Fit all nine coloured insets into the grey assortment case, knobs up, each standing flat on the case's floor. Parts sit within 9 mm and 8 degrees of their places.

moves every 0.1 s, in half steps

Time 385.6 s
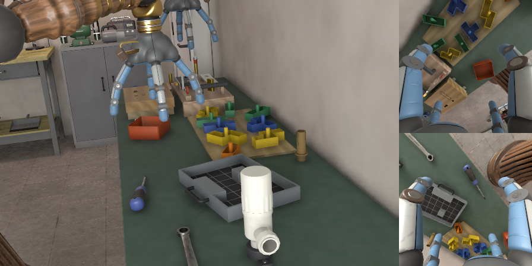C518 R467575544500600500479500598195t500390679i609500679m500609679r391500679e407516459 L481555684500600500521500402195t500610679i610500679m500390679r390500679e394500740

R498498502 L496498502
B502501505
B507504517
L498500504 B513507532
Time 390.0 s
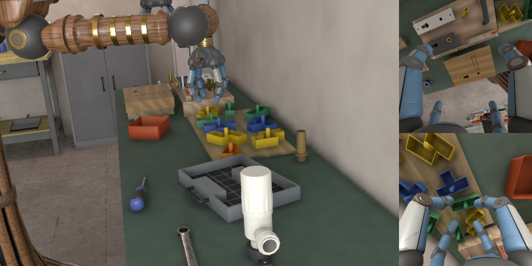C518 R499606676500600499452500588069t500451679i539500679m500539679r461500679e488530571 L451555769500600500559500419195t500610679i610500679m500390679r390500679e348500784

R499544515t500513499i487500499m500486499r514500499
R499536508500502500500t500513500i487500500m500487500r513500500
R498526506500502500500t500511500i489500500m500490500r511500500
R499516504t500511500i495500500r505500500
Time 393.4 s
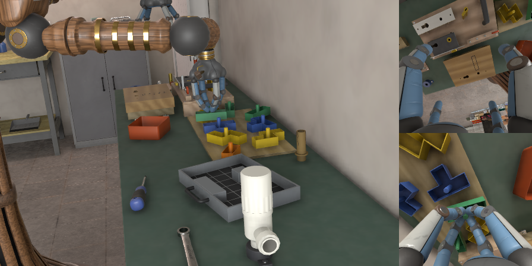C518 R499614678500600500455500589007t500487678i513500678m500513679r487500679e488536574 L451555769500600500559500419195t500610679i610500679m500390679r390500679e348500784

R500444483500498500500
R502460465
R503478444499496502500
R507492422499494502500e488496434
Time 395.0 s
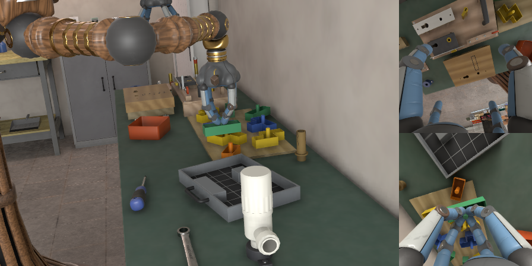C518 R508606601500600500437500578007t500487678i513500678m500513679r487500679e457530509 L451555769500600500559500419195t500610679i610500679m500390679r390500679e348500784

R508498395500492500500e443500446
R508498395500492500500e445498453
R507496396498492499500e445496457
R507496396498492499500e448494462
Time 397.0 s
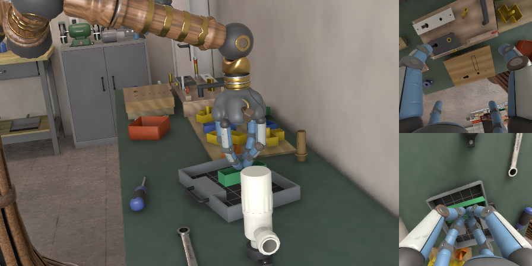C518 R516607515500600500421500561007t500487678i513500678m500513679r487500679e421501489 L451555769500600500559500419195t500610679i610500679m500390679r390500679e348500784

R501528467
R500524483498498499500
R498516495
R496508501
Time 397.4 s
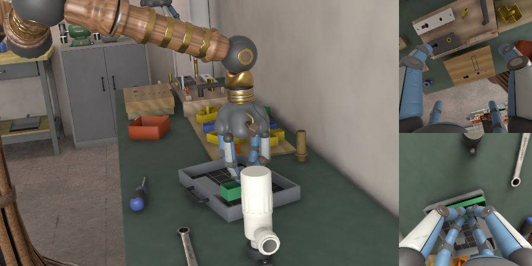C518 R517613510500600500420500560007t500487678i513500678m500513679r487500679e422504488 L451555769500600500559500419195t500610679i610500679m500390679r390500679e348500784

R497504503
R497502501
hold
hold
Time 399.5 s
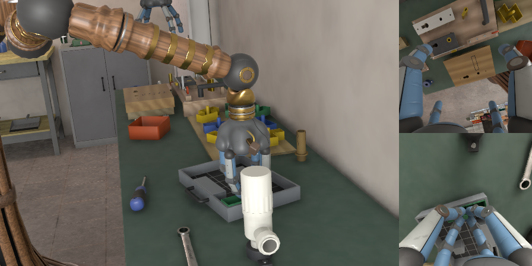C518 R517622509499600501420499560007t500487678i513500678m500513679r487500679e423510488 L451555769500600500559500419195t500610679i610500679m500390679r390500679e348501784

R497500501
hold
hold
R497498501t500509495i485500491m500485491r515500491
R497500501t500501500i499500500m500499500r501500500
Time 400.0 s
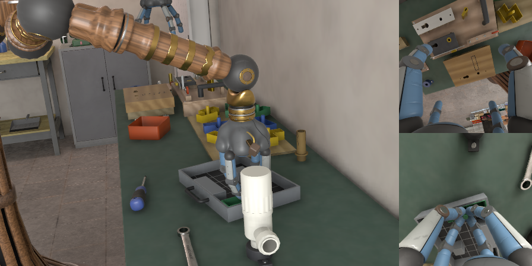C518 R517623509499600501420499560007t500487678i514500679m500513679r487500679e423510488 L451555769500600500559500419195t500610679i610500679m500390679r390500679e348501784

Rt500499500i501500500m500501500r499500500
Rt500498500i501500500m500501500r499500500
Rt500498499i502500499m500502499r498500499
R498498499t500498499i502500499m500502499r498500499
R496488501t500492500i508500500m500508500r492500500
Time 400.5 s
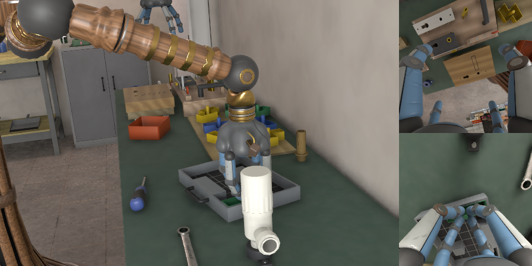C518 R517623509499600501420499560013t500484678i516500678m500516679r484500679e424510488 L451555769500600500559500419195t500610679i610500679m500390679r390500679e349501784

R497474503i507500500m500507500
R497460508t500496501
R496454518i502500500m500502500r498500500
R495460537500498500500e507474509
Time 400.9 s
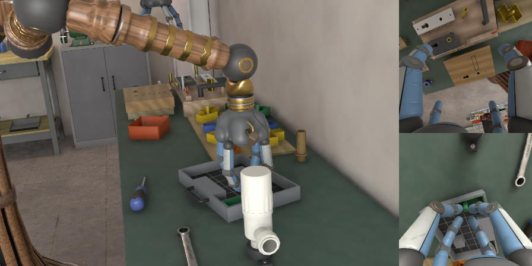C518 R517616511499600501420499560026t500477679i523500678m500523679r477500679e422506488 L451555769500600500559500419195t500610679i610500679m500390679r390500679e348501784

R495470556500496500500e518472515
R494484576500496500500e526480518
R492494593500494500500e533488520
R493498602500494500500e539494522
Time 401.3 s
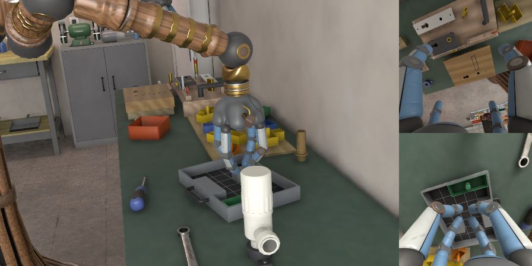C518 R516612527499600501418499557025t500478679i523500678m500523679r477500679e426501491 L451556769499600500559500419195t500610679i610500679m500390679r390500679e349501784

R492496605500494500500e544494526
R492498605500494500500e549494530
R492498605502494501500e551498531
R491498607502494501500e552500533
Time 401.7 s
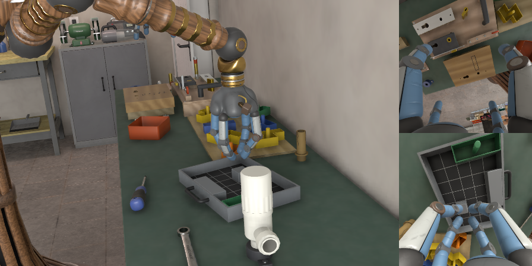C518 R515612551499600500415499553025t500478679i523500678m500523679r477500679e436499497 L451555769499600500559500419195t500610679i610500679m500390679r390500679e348500784

R491498607501494498500e554500539
R494496606501494498500e557502544
R494496606500494500500e557504544
R492496605500492500500e560506551
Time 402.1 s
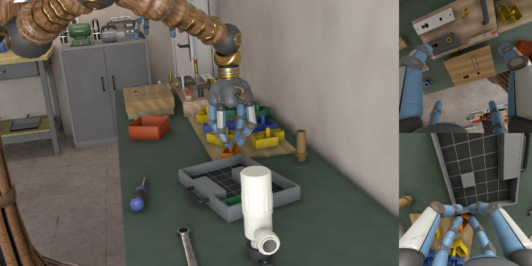C518 R514612575500600500413500550025t500478679i523500678m500523679r477500679e447498506 L451555769499600500559500419195t500610679i610500679m500390679r390500679e348500784

R492498605502492501500e561504556
R492498605502494501500e558504557
R492498605500494500500e561512562
R492498605501494498500e557512565
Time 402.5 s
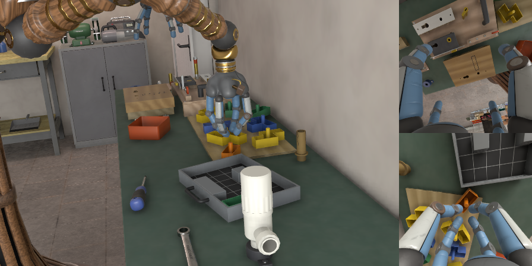C518 R513612598499600500411500545025t500478679i523500678m500523679r477500679e460499519 L451555769499600500559500419195t500610679i610500679m500390679r390500679e348500784

R492498605501494498500e556512569
R491496601500494500500e553510572
R492498593500494500500e548514568
R494500576e539514558
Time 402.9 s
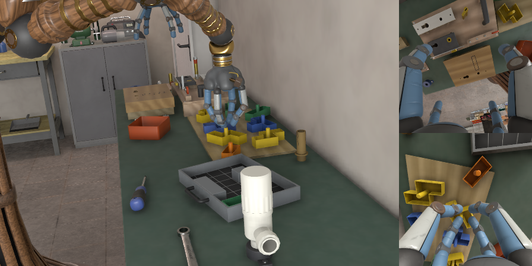C518 R511612620500600499409500541025t500478679i523500678m500523679r477500679e470500533 L451555769499600500559500419195t500610679i610500679m500390679r390500679e348500784

R494504559503496499500e528510546
R495506538e520514533
R497508520
R497508508500500500500
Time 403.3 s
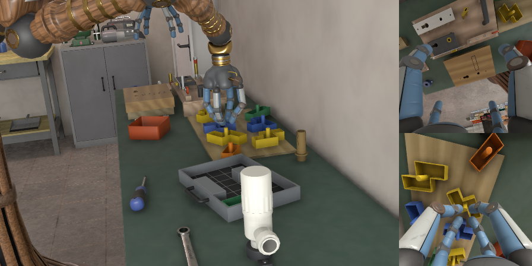C518 R511614630500600500408500539025t500478679i523500678m500523679r477500679e474502540 L451555769500600500559500419195t500610679i610500679m500390679r390500679e348500784

R497506501
hold
hold
R496498501
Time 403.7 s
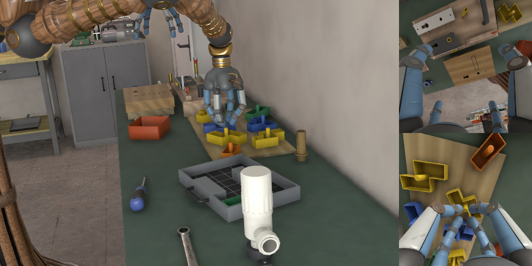C518 R511615630500600500408500539025t500478679i523500678m500523679r477500679e475503540 L451555769500600500559500419195t500610679i610500679m500390679r390500679e348500784

hold
hold
hold
R497510501t500505500i496500500m500496500r505500500
R497524501
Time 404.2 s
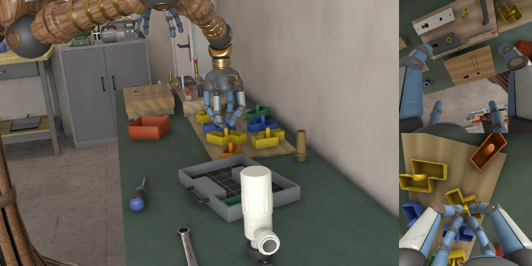C518 R511617630500600500408500539022t500480679i522500679m500521679r479500679e475504541 L451555769500600500559500419195t500610679i610500679m500390679r390500679e348500784

R497528501t500505500i496500500m500496500r505500500
R498524499t500505500i496500500m500495500r505500500
R496518499t500505500i496500500m500495500r505500500e507512509
R498510499t500505500i495500500m500495500r505500500
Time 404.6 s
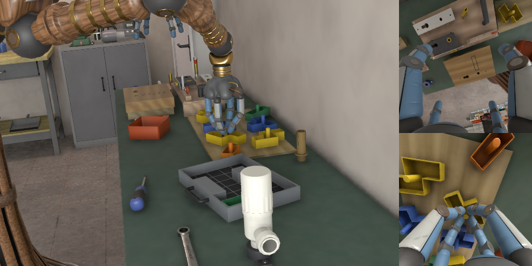C518 R511622630500600500408500539011t500486679i517500679m500517679r485500679e476507541 L451555769500600500559500419195t500610679i610500679m500390679r390500679e348500784

R497502501i495500500m500497500r506500500
Rt500500499i498500500m500500499r501500499
Rt500508495i490500494m500488493r511500493
R498498499t500516490i480500486m500478486r522500485
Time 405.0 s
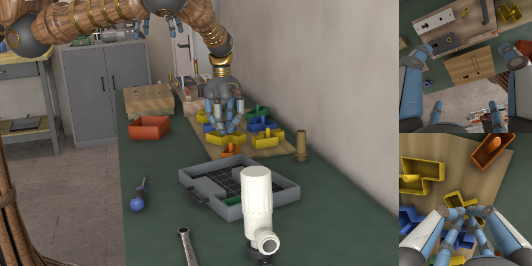C518 R511623630500600500408500539008t500487679i515500679m500515679r486500679e477508541 L451555769500600500559500419195t500610679i610500679m500390679r390500679e348500784

R498490499t500521487i472500481m500470481r529500480
R498476499
R496456501t500519488i474500482m500472481
R496440501e492470499
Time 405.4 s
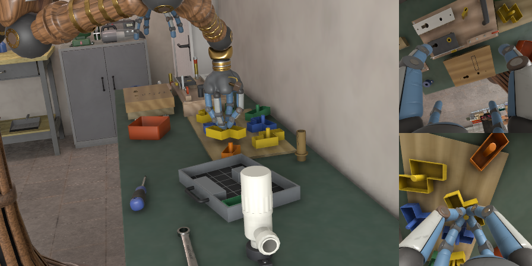C518 R511616630500600500408500539007t500488678i514500678m500515678r487500678e475505540 L451555769499600500559500419195t500610679i610500679m500390679r390500679e348500784

R494436494e488464498
R493442483500502500500e484468490
R491460467500504500500e481478476
R484480450500504500500e477486464
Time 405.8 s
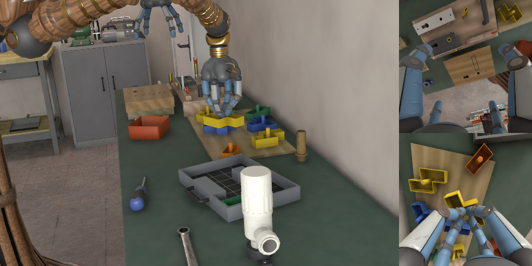C518 R509606625500600500409500541007t500488678i514500678m500515678r487500678e471497536 L451555769500600500559500419195t500610679i610500679m500390679r390500679e348500784

R481492429500506500500e468496448
R476496413500508500500e459526424
R475498404500510500500e451530417
R474498401500510500500e445506429
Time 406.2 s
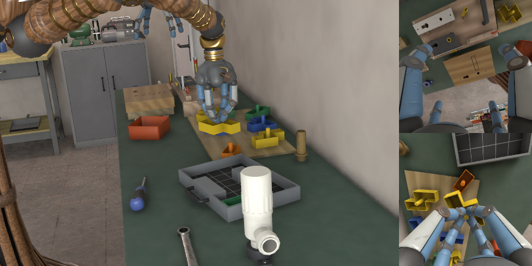C518 R505605605501600500412501547007t500488678i514500678m500515678r487500678e460499520 L451555768500600500559500419195t500610679i610500679m500390679r390500679e348500784

R473498403499510502500e441492439
R473498403499510502500e440496442
R473498403499510502500e436496443
R471498403500510500500e433494449
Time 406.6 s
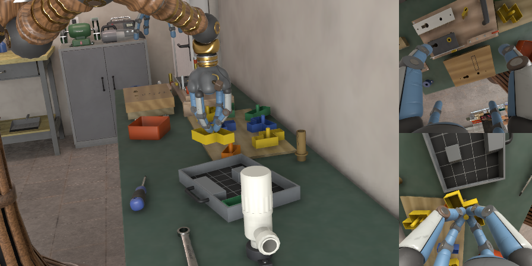C518 R499605583500600501415500553007t500488678i514500678m500515678r487500678e445497505 L451555769500600500559500419195t500610679i610500679m500390679r390500679e348500784

R474498401498510499500e432492452
R474498401498510499500e431494456
R474500408499508502500e435496462
R475502415499508502500e440502466
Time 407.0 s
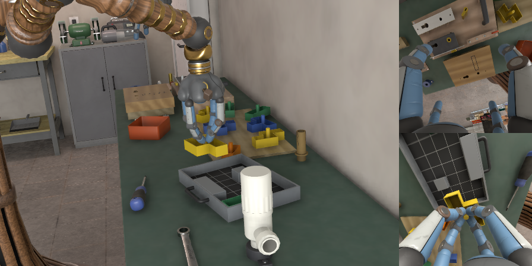C518 R494606562500600501419500559007t500488678i514500678m500515678r487500678e428495494 L451555769500600500559500419195t500610679i610500679m500390679r390500679e348500784

R481512429498508499500e457500478
R485522446498506499500e478480496
R489526466e496482505
R494526481500502500500e507498505
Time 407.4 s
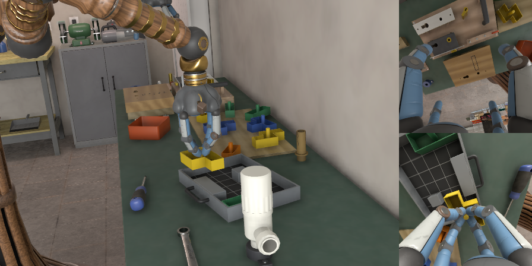C518 R492611552500600500421500562007t500488678i514500678m500515678r487500678e420493491 L451555769500600500559500419195t500610679i610500679m500390679r390500679e349500784

R496520492e508508501
R497510497
R496504501
R497502501
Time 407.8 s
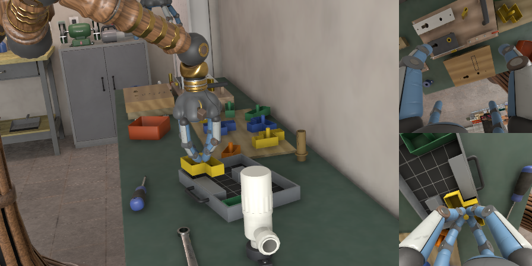C518 R491614551500600500422500562007t500488678i514500678m500515678r487500678e420494491 L451555769500600500559500419195t500610679i610500679m500390679r390500679e349500784

R497500501
hold
hold
R498502499503500499500e505494504
R499504497505498498500e502490505
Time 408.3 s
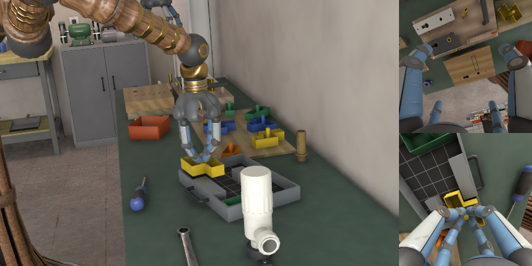C518 R492615551500600501422500562007t500488678i514500678m500515678r487500678e421494491 L451555769500600500559500419195t500610679i610500679m500390679r390500679e349500784

R499510497505498498500e502498501
R498516499
R496520501
R494522500
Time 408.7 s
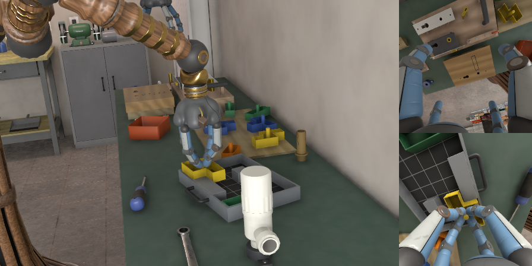C518 R492618550501600504421499562007t500488678i514500678m500515678r487500678e421495491 L451555769500600500559500419195t500610679i610500679m500390679r390500679e349500784

R494520500
R494516498
R496510501
R497506501
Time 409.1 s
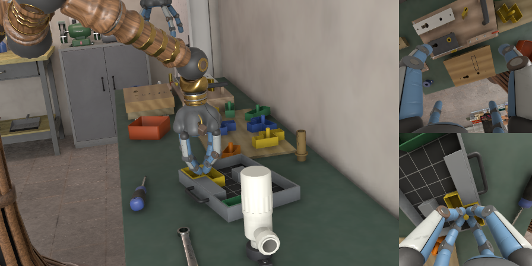C518 R491623550501600504421499562007t500488678i514500678m500515678r487500678e422498490 L451555769500600500559500419195t500610679i610500679m500390679r390500679e349500784

hold
hold
hold
Rt500510495i486500492m499485492r515500492
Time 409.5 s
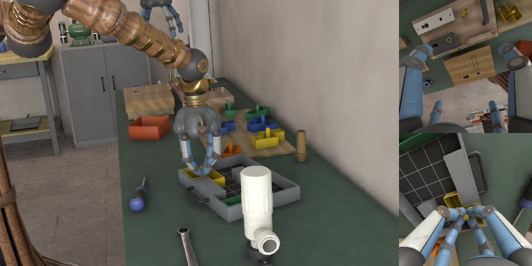C518 R491623550501600503421499562007t500488678i514500678m500515678r487500678e422498490 L451555769500600500559500419195t500610679i610500679m500390679r390500679e349500784

R496500499t500501500i499500500m500499500r501500500
Rt500499500i501500500m500501500r499500500
Rt500498499i502500499m500501499r499500499
Rt500498499i502500499m500502499r499500499
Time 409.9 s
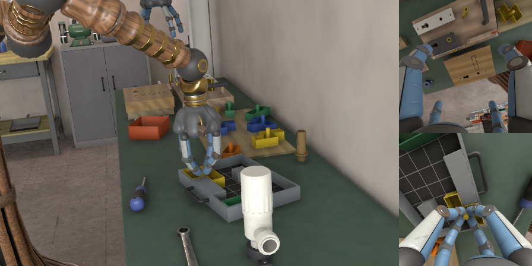C518 R491623550501600503421499562011t500486679i516500678m500517679r485500679e422498490 L451555769500600500559500419195t500610679i610500679m500390679r390500679e349500784

R497498501t500498499i503500499m500502499r498500499
R497488501t500491500i507500501m500508500r492500500
R497474501t500491501m500508501r492500500e505482510
R500462506t500494501m500504501r494500501
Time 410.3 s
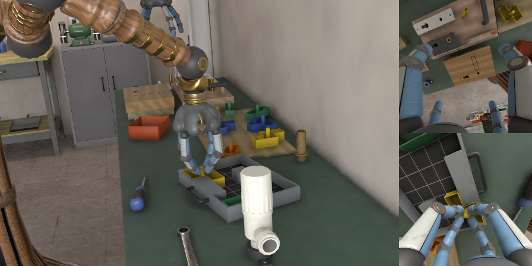C518 R491621550501600503421499562024t500479678i521500678m500522678r479500678e421496490 L451555769499600500559500419195t500610679i610500679m500390679r390500679e349500784

R505454517
R514460531
R521472548499500502500e546488527
R531484567497500501500e569496540
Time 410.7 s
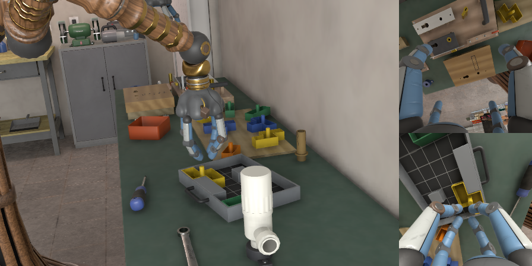C518 R494613557501600503421499562027t500477679i523500679m500523679r477500679e425492494 L451555769500600500559500419195t500610679i610500679m500390679r390500679e349500784

R539494580e581506546
R541498587e585512552
R542498590498500499500e586514556
R539498586498500499500e581516559
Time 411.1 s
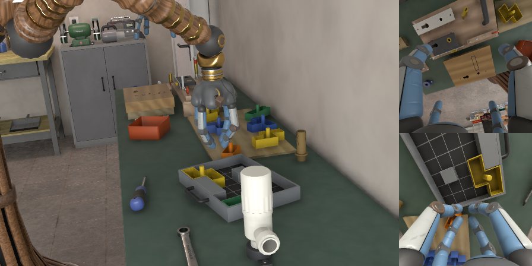C518 R504612575500600501421499562026t500477679i523500679m500523679r477500679e443493505 L451555769499600500559500419195t500610679i610500679m500390679r390500679e349500784

R537498581498500499500e575518559
R530498566e560516551
R522502550e546514542
R512508532500500500500
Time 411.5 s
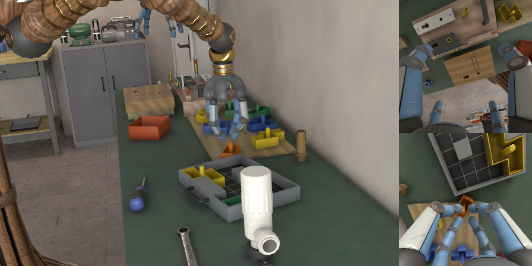C518 R512613590500600500421500562026t500477679i523500679m500523679r477500679e455496515 L451555769500600500559500419195t500610679i610500679m500390679r390500679e348500784

R506510519
R501508509
R497504501
hold
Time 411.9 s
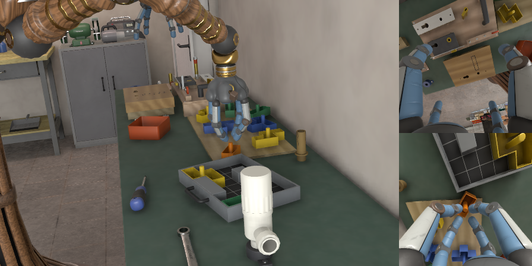C518 R513615593500600500421500562026t500477679i523500679m500523679r477500679e458498517 L451555769500600500559500419195t500610679i610500679m500390679r390500679e348500784

hold
hold
R497510501t500505500i496500500m500495500r506500500
R498524499
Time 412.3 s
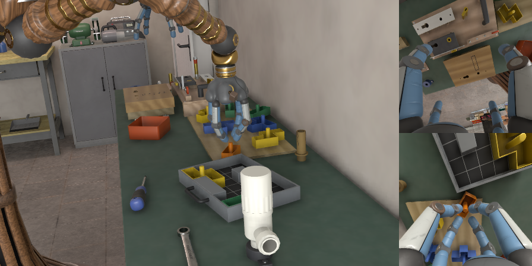C518 R513616593500600500421500562025t500478679i523500679m500522679r477500679e458498517 L451555769500600500559500419195t500610679i610500679m500390679r390500679e348500784

R498528499t500505500i495500500m500495500r506500499
R497526501t500505500i495500500m500494500r506500499
R497518501t500505500i495500500m500495500r506500500
R497508501t500505500i495500500m500494500r505500500
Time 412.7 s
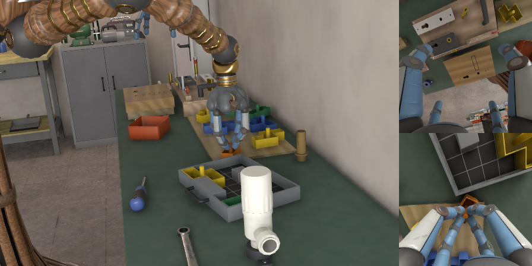C518 R513622593500600500421500562012t500485679i517500679m500516680r485500679e459503517 L451555769500600500559500419195t500610679i610500679m500390679r390500679e348500784

R497502501i495500500m500498500r505500500
Rt500505497i493500496m500492496r507500496
Rt500512492i483500489m500481488r517500489
R497500501t500519487i473500481m500472480r527500480e507500509
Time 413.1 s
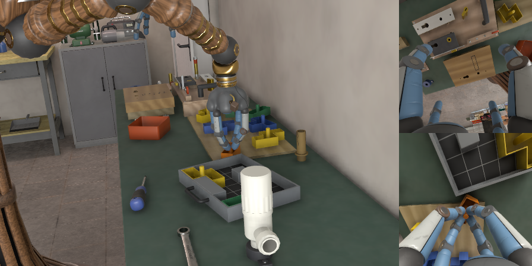C518 R513623593500600500421500562008t500486679i515500679m500514679r487500679e459503517 L451555769500600500559500419195t500610679i610500679m500390679r390500679e348500784

R497490501t500520487i472500480m500471479r528500480e504492508
R496478501t500519488m500472480
R496456499i473500481
R496440499
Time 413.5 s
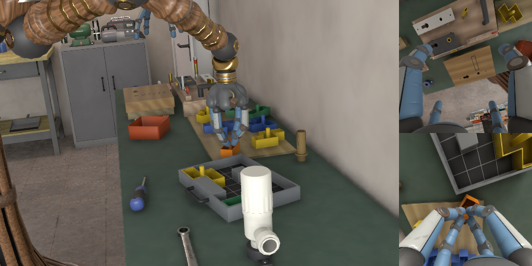C518 R513618593500600500421500562006t500487678i514500678m500514679r488500678e458500517 L451555769499600500559500419195t500610679i610500679m500390679r390500679e348500784

R495436496500502500500e486492486
R493442491500506500500e483502481
R487462483500512500500
R482480474500518500500
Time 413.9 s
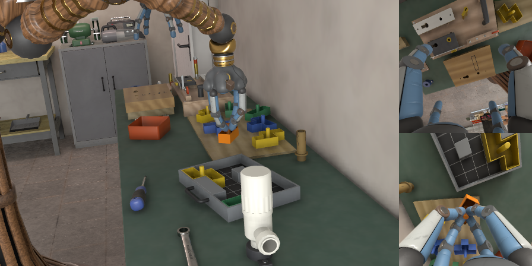C518 R511607591500600500424500565006t500487678i514500678m500513679r488500678e453497513 L451555769500600500559500419195t500610679i610500679m500390679r390500679e348500784

R477490464500526500500
R471496458500532500500
R469498451500536500500e468486478
R469498451499536502500e466484477
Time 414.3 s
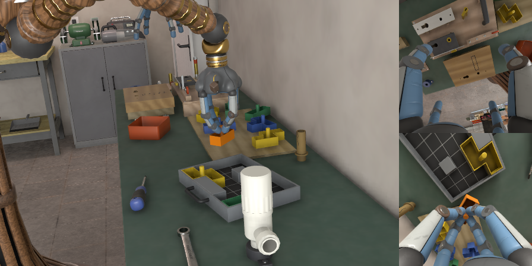C518 R506606581501600500442500581006t500487678i514500678m500513679r488500678e445493507 L451555769500600500559500419195t500610679i610500679m500390679r390500679e348500784

R469498451499536502500e466486477
R468498452500536500500e465488479
R470498453500536500500e463488478
R471502456500532500500e466490482
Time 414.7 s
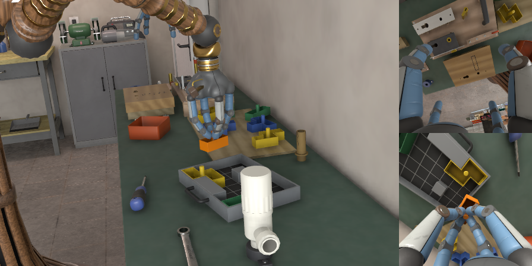C518 R500606571500600500466500594006t500487678i514500678m500513679r488500678e435490501 L451555769500600500559500419195t500610679i610500679m500390679r390500679e348500784

R476512461500526500500
R480522472499520502500m501472481
R486528485499514502500
R493528491500508500500
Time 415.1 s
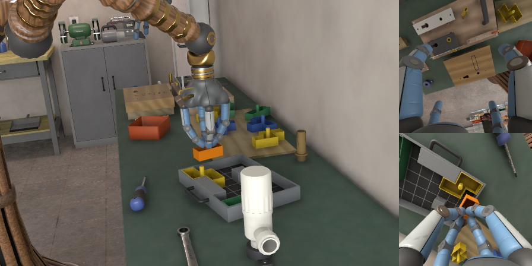C518 R496610564500600500482500598006t500487678i514500678m500513679r488500678e431491498 L451555769500600500559500419195t500610679i610500679m500390679r390500679e349500784

R495520496
R496510499
R496504501
R497502501
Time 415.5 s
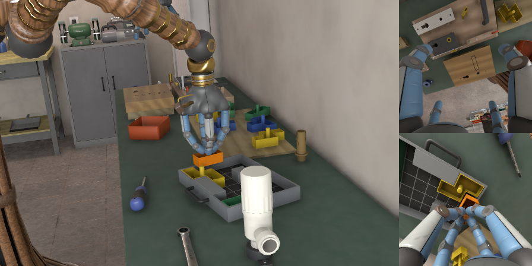C518 R496614564500600500484500599006t500487678i514500678m500513679r488500678e432493497 L451555769500600500559500419195t500610679i610500679m500390679r390500679e348500784

hold
R498500499
hold
hold
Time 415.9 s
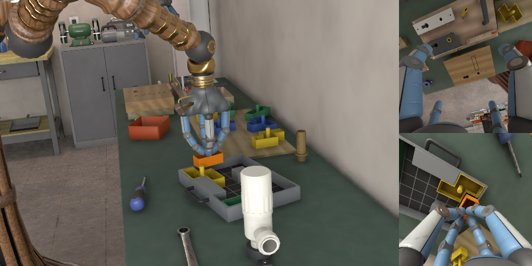C518 R496614563500600500483500599006t500487678i514500678m500513679r488500678e432494497 L451555769500600500559500419195t500610679i610500679m500390679r390500679e349500784

R498500499
R498504499499502497500e509500505
R497510501e513502507
R497514501500500500500e513510505
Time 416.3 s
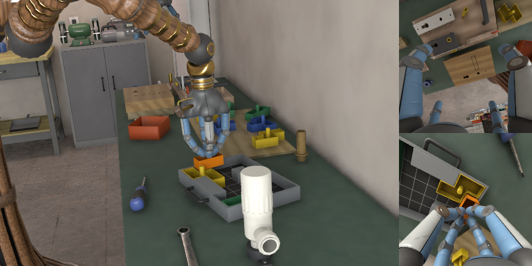C518 R496616563501600500484500599006t500487678i514500678m500513679r488500678e433494497 L451555769500600500559500419195t500610679i610500679m500390679r390500679e349500784

R498520499e514516503
R496522499
R496520501
R496516501
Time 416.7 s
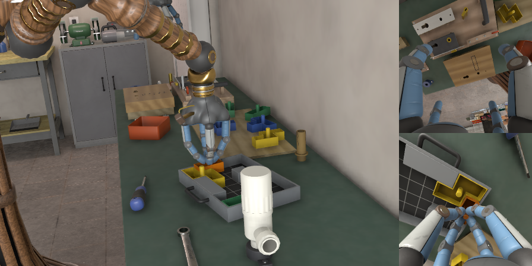C518 R496621563500600500484500599006t500487678i514500678m500513679r488500678e434497497 L451555769500600500559500419195t500610679i610500679m500390679r390500679e349500784

R496510501
R496506501
hold
hold
Rt500518488m502472481r526501481
